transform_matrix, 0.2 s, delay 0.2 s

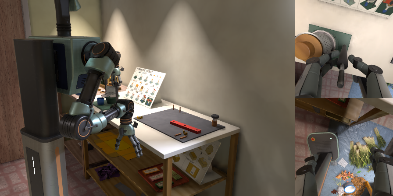R 185 -261 825, 0 -6 -100, 1 -100 6, 126, tips 0 -75 146, 12 74 147, -12 74 147. L 710 277 995, 10 2 -99, -16 -99 -4, 21, tips 0 20 145, 12 -19 146, -12 -18 147. Base. Camera -710 -1009 1426, 79 55 -27, 58 -82 1
right matrix: 1.000 0.010 0.003 0.185 0.010 -0.998 -0.060 -0.261 0.002 0.060 -0.998 0.825; gripper: 0.126; thumb: 0.000 -0.075 0.146; index: 0.012 0.074 0.147; middle: -0.012 0.074 0.147
left matrix: 0.982 -0.162 0.100 0.710 -0.165 -0.986 0.021 0.277 0.095 -0.037 -0.995 0.995; gripper: 0.021; thumb: 0.000 0.020 0.145; index: 0.012 -0.019 0.146; middle: -0.012 -0.018 0.147
base: 0.000 0.000 0.000

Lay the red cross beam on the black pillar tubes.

right matrix: 1.000 0.010 0.004 0.185 0.010 -0.998 -0.061 -0.262 0.003 0.061 -0.998 0.825
left matrix: 0.982 -0.162 0.099 0.710 -0.165 -0.986 0.021 0.278 0.094 -0.037 -0.995 0.999; gripper: 0.026; thumb: 0.000 0.022 0.145; index: 0.012 -0.021 0.146; middle: -0.012 -0.021 0.147
